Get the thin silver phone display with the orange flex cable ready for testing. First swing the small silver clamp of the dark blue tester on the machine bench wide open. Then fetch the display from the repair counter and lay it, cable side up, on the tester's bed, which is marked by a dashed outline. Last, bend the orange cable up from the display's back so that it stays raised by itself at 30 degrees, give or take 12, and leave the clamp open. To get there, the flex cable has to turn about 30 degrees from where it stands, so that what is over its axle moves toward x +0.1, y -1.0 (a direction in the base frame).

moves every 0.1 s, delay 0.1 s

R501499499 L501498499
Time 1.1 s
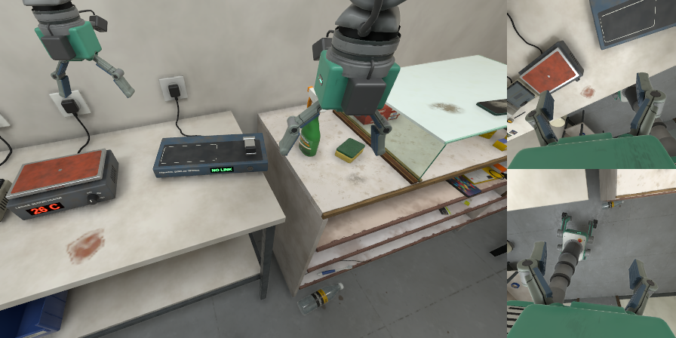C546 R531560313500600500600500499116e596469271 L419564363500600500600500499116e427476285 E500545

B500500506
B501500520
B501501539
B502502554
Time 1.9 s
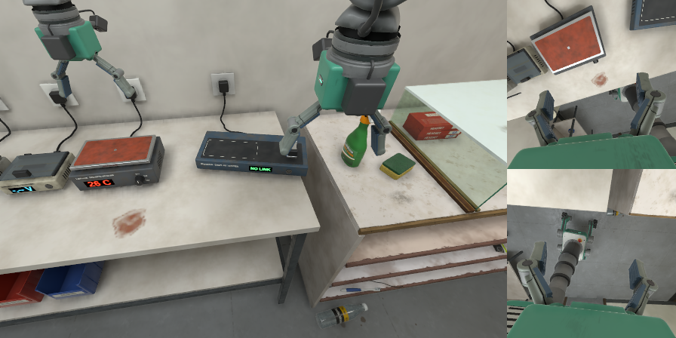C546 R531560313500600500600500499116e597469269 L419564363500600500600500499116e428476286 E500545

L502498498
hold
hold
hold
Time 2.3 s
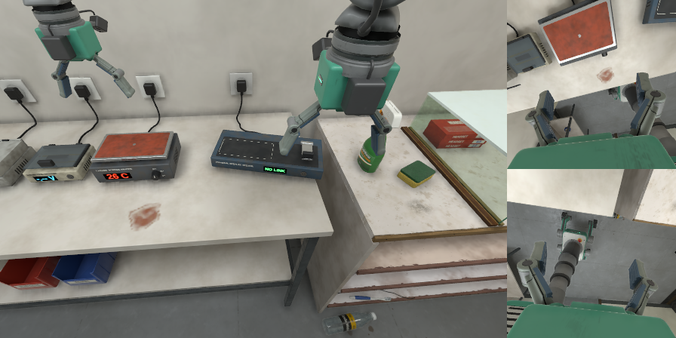C546 R531560313500600500600500499116e596469271 L420564363500600500600500499116e427476285 E500545

hold
hold
hold
R501503504502500500460 L506500500501501500460
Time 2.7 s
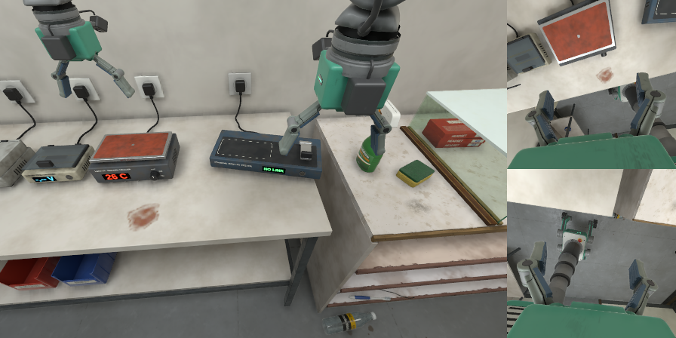C546 R530560313500600500600500499116e595469271 L419564363500600500600500499116e427476285 E500545

R503509510505501500460 L514502501502503499460
R505517519509502499460 L526506503504505498460
R506524527513502499460 L536509505506507498460
R507531535517503499468e473499507 L545511507508509498460
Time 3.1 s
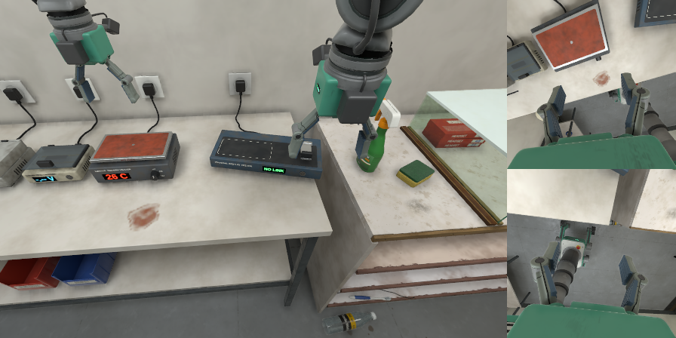C546 R532565319501600509600499497078e594469273 L427566365502600504600498494076e428476285 E500545

R508535540519503499500e462499508 L550512508509510497460
R508536541520504498500e450500508 L553513508510510496460
R508535540520504498500e438503507 L552514508510510496460
R507531536518503499500e430506503 L546512506508509497461
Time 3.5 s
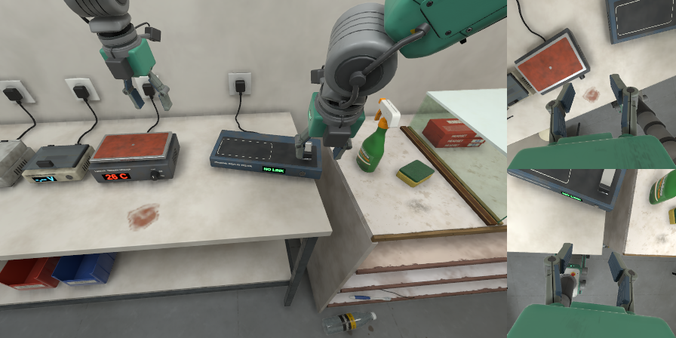C546 R535580335505594533600498492060e579469275 L447572368507598516598496480046e435476285 E500545

R505525531515502499500e430511502 L538510505507508497500
R505522527514502499500e440517505 L535508505506507497500
R505522525513502498500e470523518 L533508505506506497500
R505523525512502499500e503528532 L534508505506506498500
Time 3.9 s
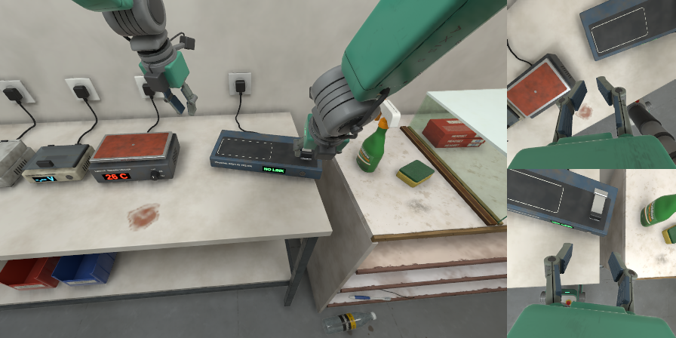C546 R538592348508585552599498488060e554473277 L464577371513596524595495469020e440479287 E500545

R505522527513502500500e520531538 L535508505506507498500
R506523528514502500500e520536538 L541509506507508498500
R506525529515503499500 L548511507509509497500
R505521524513502499500 L552513507509510496500
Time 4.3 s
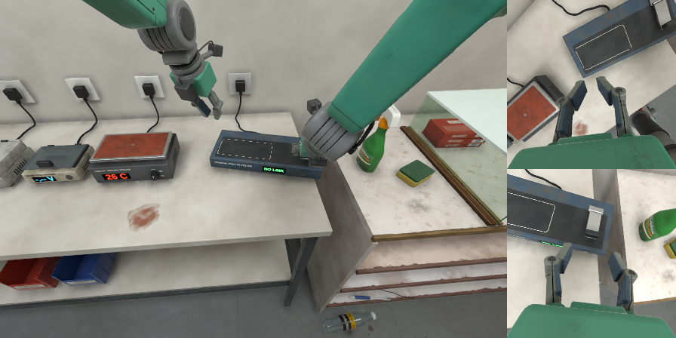C546 R539602360511575566599499485060e557484290 L479581374519593531591495459020e445482289 E500545

R503514517509501499500 L552514508509510496500
R502505508505501500500 L552513508510510496500
L552513507510511496500
R500498499 L547516506509510497500
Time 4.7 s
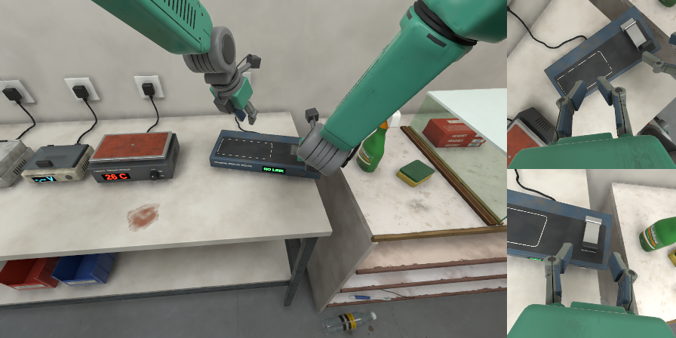C546 R541607366513567573599500483060e559494297 L501588377529587539584497445020e453489293 E500545

L540521507509509497500
L530527506506506498500
L519532505503503498500
L509536504
